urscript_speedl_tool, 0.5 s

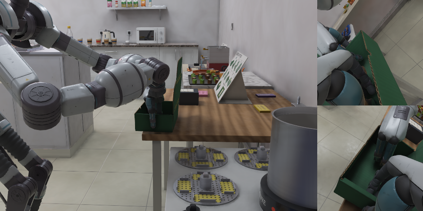R -23 406 1291, -3 99 -16, 14 16 98, 21, tips 21 38 153, 29 79 154, 6 80 153. L -16 419 1450, 28 96 -6, 7 4 100, 10, tips 20 -42 152, 29 -71 153, 6 -75 154. Base. Camera 492, 0 25 97, 100 1 0

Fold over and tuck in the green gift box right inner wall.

speedl(in_tool([-0.001, -0.003, 0.001, 0.00, 0.00, 0.00]), a=5) # right
rq_move(255) # right
set_thumb([0.000, 0.013, -0.004]) # right
set_index([0.000, -0.011, -0.003]) # right
set_middle([0.002, -0.007, -0.002]) # right
speedl(in_tool([0.000, 0.000, 0.000, 0.00, 0.00, 0.00]), a=5) # left
rq_move(234) # left
set_thumb([0.000, 0.000, 0.000]) # left
set_index([0.000, 0.000, 0.000]) # left
set_middle([0.000, 0.000, 0.000]) # left
set_base([0.000, 0.000, 0.000])
